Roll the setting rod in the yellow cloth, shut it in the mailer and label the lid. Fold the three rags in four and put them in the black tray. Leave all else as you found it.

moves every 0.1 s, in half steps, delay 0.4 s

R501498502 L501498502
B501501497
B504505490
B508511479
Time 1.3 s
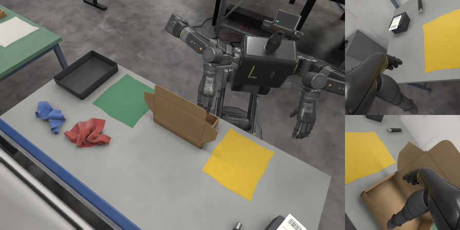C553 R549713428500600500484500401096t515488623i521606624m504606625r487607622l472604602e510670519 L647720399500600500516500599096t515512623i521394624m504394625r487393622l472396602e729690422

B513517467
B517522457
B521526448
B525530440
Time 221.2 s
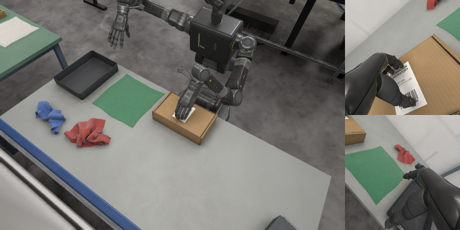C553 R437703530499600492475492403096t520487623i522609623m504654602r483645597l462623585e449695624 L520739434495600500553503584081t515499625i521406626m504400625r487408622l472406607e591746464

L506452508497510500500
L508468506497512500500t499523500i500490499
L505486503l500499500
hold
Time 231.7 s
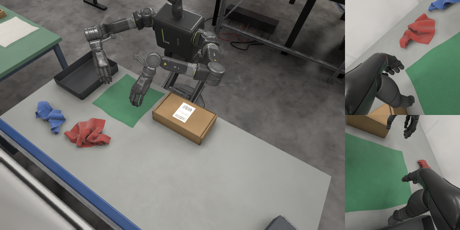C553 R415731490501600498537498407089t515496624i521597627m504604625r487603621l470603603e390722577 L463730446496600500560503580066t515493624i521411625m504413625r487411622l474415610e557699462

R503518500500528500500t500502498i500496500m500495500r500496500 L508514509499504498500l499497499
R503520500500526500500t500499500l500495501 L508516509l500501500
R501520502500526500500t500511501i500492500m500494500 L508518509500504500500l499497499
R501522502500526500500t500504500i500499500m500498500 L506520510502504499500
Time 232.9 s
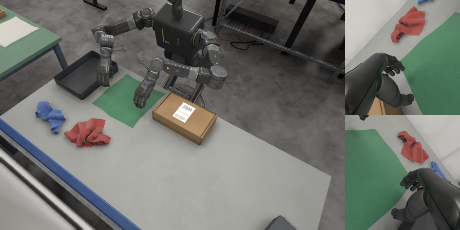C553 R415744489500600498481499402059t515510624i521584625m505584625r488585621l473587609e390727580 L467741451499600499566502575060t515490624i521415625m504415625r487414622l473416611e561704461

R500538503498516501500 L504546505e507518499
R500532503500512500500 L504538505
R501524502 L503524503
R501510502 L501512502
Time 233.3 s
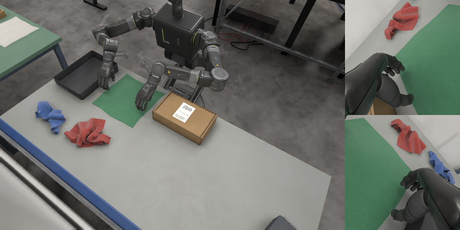C553 R415751489500600499466499406061t515509624i521584625m505584625r488585621l473587609e390729580 L468750453499600499568502573060t515490624i521416625m504415625r487414622l473416611e564708461

L501504502
hold
R501502502
Rt500503500i500497500m499497500r500497500l500497500 Lt500497500i500502500m500503500r500502500
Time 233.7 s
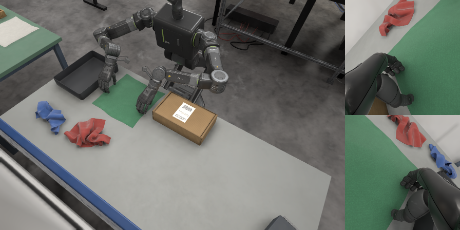C553 R415757489500600498460498409061t515509624i521584625m505584625r488585621l473587609e391733581 L468757454499600499569502572060t515490624i521416625m504415625r487414622l473416611e565711461

Rt500505500i500495500m499495500r500495500l500495500 Lt500495500i500505500m500505500r500505500l499498499
Rr500495500 Ll499498499
Rt500505500i500495500m500495500r500495500l500495500 Lt500495500i500505500m500505500r500505500l499498498
Rt500505500i500495500m500495500r500495500l500495500 Lt500495500i500505500m500505500r500505500
Ri500495500m500495500r500495500l500495500 Li500505500m500505500r500505500
Rt500505500i500495500m500495500r500495500l500495500 Lt500495500i500505500m500505500r500506500l500502499
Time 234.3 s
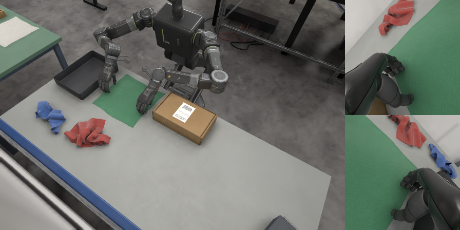C553 R415757490500600499460499409058t515510624i521582625m504582625r488583621l473584609e391733581 L468757454499600499569501572057t515490624i521417625m504417625r488416622l473417611e565712461

Rt500505500i500495500m500495500r500495500l500495500 Li500505500m500505500r500506500l500506500
Ri500495500m500495500r500495500l500495500 Lt500496500i500505500m500505500r500506499l500506500
Rt501505500i500495500m500495500r500495500l500495500 Lt500496500i500505500m500505500r500506499l500506500
Rt501505500i500495500m500495500r500495500l500495500 Lt501496500i500505500m500505500r500506500l500506500
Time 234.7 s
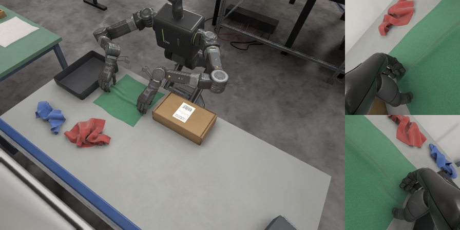C553 R415757490500600499460499409048t515513624i521576625m504577625r488577621l473578609e391733581 L468757454499600499569501572047t515485624i521424625m504423625r488423622l473415609e565712461

Rt501505500i500495500m500495500r500495500l500495500 Lt501496500i500506500m500505500l500506500
Rt500505500i500495500m500495500r500495500l500495500 Lt501495500i500506500m499505500r500504500l500506500
Rt500505500i500495500m500495500r500495500l500495500 Li500506500m499505500r500505500l500505500
Rt500505500i500495500m500495500r500495500l500495500 Lt500495500i500506500m500505500r500505500l500505500
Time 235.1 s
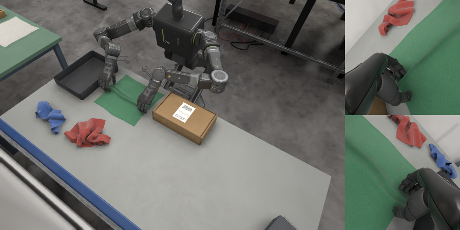C553 R415757490500600499460499409039t514516624i521570625m504571625r488571621l473572609e391733581 L468757454499600499569501572038t514482624i521430626m504429625r488430621l473422609e565712461

Rt500506500i500495500m500495500r500495500l500495500 Lt500495500i500506500m500505500r500505500l500505500
Rt500506500i500495500m500495500r500495500l500495500 Lt500495500i500506500m500505500r500505500l500505500
Rt500506500i500495500m500495500r500495500l500495500 Lt500495500i500506500m500505500r500505500l500504500
Rt500506500i500494500m500495500r500495500l500495500 Lt500494500i500507500m500505500r500505500l500504500
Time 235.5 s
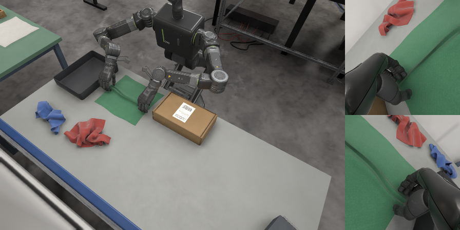C553 R415757490500600499460499409029t515520624i521564625m504565625r488565621l473566609e391733581 L468757454499600499569501572028t515479624i521436626m504435625r488435622l473429609e565712461

Rt500506500i500494500m500495500r500495500l500495500 Lt500494500i500507499m500505500r500505500l500504500
Rt500506500i500494500m500495500r500495500l500495500 Lt500494500i500508499m500505500r500506500l500504500
Rt500506500i500494499m500495500r500495500l500495500 Lt500494500i500507498m500505500r500506500l500504500
Rt501506500i500493499m500495500r500495500l500495500 Lt500494500m500505500r500506500l500504500
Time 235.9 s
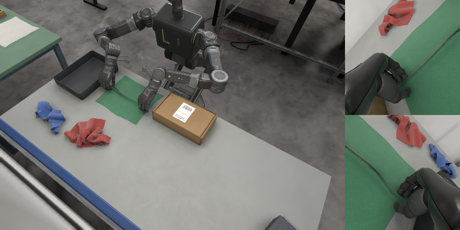C553 R415757490500600499460499409018t515525624i521558626m504559625r488559621l473560609e391733581 L468757454499600499569502572018t515474624i521443626m504441625r488442622l473435609e565712461

Rt501506500m500494500r500495500l500495500 Lt500494500m500505500r500505500l500504500
Rt501507500r500496500 Lt500493499m500505499l500504500
Rt501504499i500499499m500499499 Lt501492498m500502499l500506500
Rt502517495i499492497m501495497 Lt502479493i499511496m501505497l500508500
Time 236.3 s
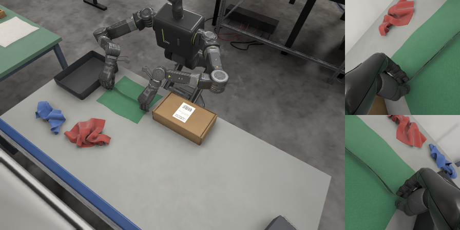C553 R415757490500600499460499409006t514532625i521552626m504553626r488553622l473554609e391733581 L468757454499600499569502572005t515468625i521450625m504447625r487448622l473440609e565712461

Rt503529488i498485493m501491495 Lt504468486i498517492m501508495
Rt505537483i498481491m501489494 Lt504465484i498519491m501510495
hold
hold
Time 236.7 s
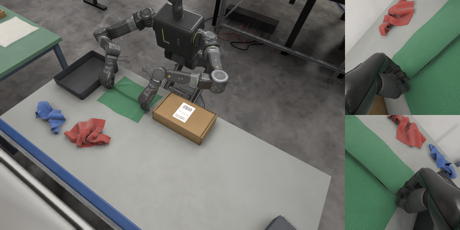C553 R415757490500600498460498409001t514533626i521549625m504550626r488547622l473549609e391733581 L468757454499600499569502572001t515466625i521450626m504451626r487453622l472445609e565712461

Rm503490495 Li498520491
Lt504465484
hold
Lt504464483
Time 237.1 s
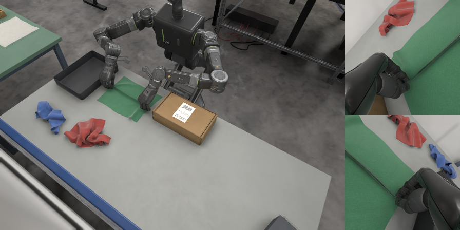C553 R415757490500600499460499409000t515535625i521548625m503549626r488547622l473549609e391733581 L468757454499600499569502572000t515465625i521450625m504451626r487453622l472451609e565712461

Lm501510494
hold
hold
Lm502510495
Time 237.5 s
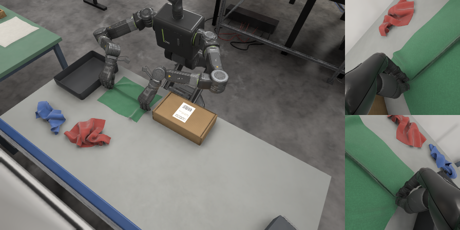C553 R415757490500600498460498409000t515535625i521548625m507549626r488547622l473549609e391733581 L468757454499600499569502572000t515465625i521451625m504451626r487453622l472451609e565712461

hold
hold
hold
hold
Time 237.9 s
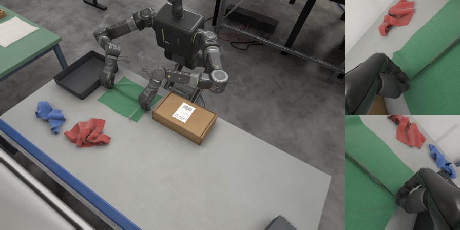C553 R415757490500600498460498409000t515535625i521548625m507549626r488547622l473549609e391733581 L468757454499600499569502572000t515465625i521451625m502451625r487453622l472451609e565712461

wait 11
R498496501 L502496499
R498490501 L502490499
R497478500 L500480497498500501500
R497470500498500501500 L500470497i498520490
R497466500 L502466499
R499468498498500501500 L500466497
R497468497 L499468496498500501500
R496470498 L502472496
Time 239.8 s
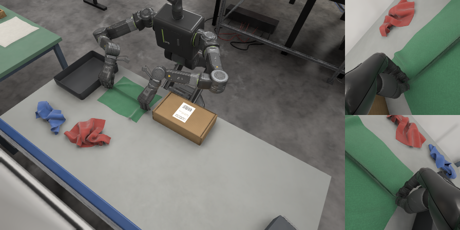C553 R414755489500600499460499409000t515535625i521548625m507549626r488547622l473549609e391732580 L468755453499600499569502572000t515465625i521450625m502452626r487453622l472451609e565711461

R497474500 L500476497
R500480500498500501500 L500480497
L502488499
hold
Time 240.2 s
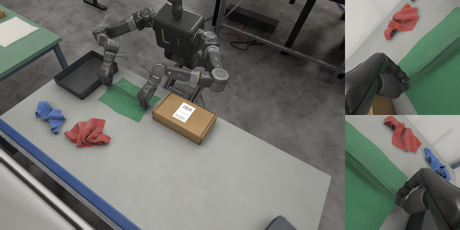C553 R414749489499600498460497409000t515535625i521549625m507549626r488547622l473549609e391729579 L468749452498600498569503572000t515465625i521450626m502452626r487453622l472451609e564708461

R500498503
hold
R498496501 L501496502
R496490498 L500490497
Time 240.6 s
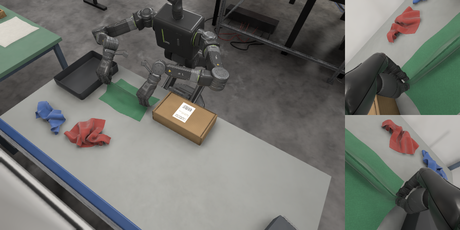C553 R413745488499600497459497409000t515535625i521549625m507549626r488547622l473549609e391728578 L467745452498600498569503572000t515465625i521450626m502452626r487453622l472451609e564707461

R495480494 L496480493498500501500
R491466486498502501500e501478486 L490468485498498501500
R486458480 L488458479
R484456477498502501500 L485454476498498501500
R482458476498504501500 L485458476498496501500e478474502
R481458474 L482460476
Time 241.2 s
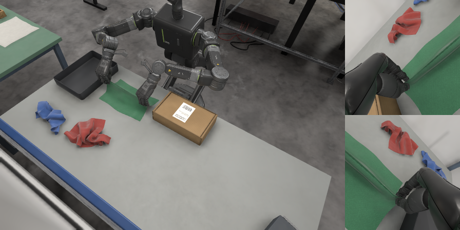C553 R413743487499600497459497409000t515535625i521549625m507549626r488547622l473549609e391727577 L467743451497600497569504572000t515465625i521450626m502452626r487453622l472451609e564706461

R481458474497502500500 L482458473498498501500
R480458473 L481458471497500503500
R481458471497500503500 L481458471497500503500
R479458468497500503500 L479460468497500503500
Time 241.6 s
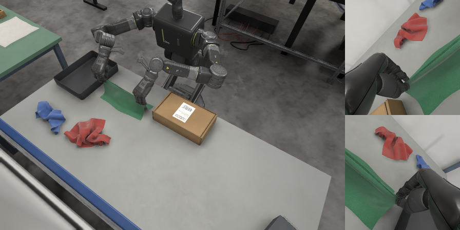C553 R409735482498600496458496410000t515535625i521549625m507549626r488547622l473549609e392721572 L464735446497600497567505574000t515465625i521450626m502452626r487453622l472451609e560702461

R477462467497500503500 L479462466
R477472467497500503500 L479472466497500503500
R476480465495500504500 L478478464
R475490464494500502500 L475488464495500504500
